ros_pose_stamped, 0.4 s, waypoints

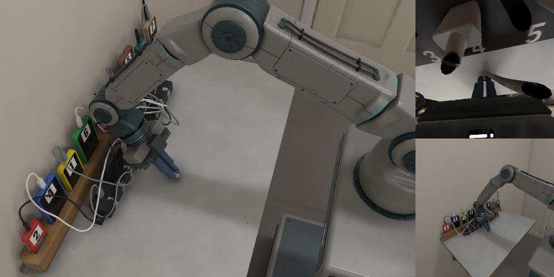R 530 52 19, -59 8 -80, -13 -99 0, 6. Base. Camera 281 528 891, 18 -55 -81, -95 -31 -1
pose: {position: {x: 0.5299, y: 0.0520, z: 0.0190}, orientation: {x: -0.947, y: 0.064, z: 0.316, w: 0.021}}
gripper: {position: 0.0060}
base: {forward: 0.0000, left: 0.0000, turn_left: 0.000}

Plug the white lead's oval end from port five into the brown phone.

pose: {position: {x: 0.5247, y: 0.0620, z: 0.0207}, orientation: {x: -0.944, y: 0.099, z: 0.315, w: 0.032}}
gripper: {position: 0.0000}
